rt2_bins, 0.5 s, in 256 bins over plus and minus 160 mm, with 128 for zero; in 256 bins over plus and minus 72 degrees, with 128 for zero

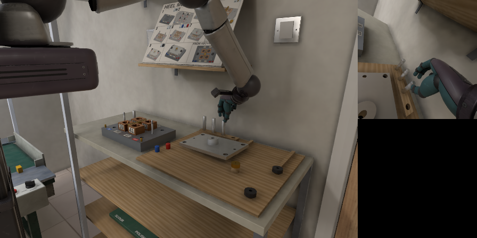R 700 67 108, 16 30 -94, 45 83 34, 26, tips 15 26 124, 24 67 125, 6 67 125, -10 40 66, -21 39 59. Base. Camera -9 -557 380, 58 76 -29, 80 -60 -1

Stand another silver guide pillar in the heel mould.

0 129 129 127 128 128 128 186 128 128 128 128 128 128 128 128 128 128 128 128 128 128 128 128 128 128
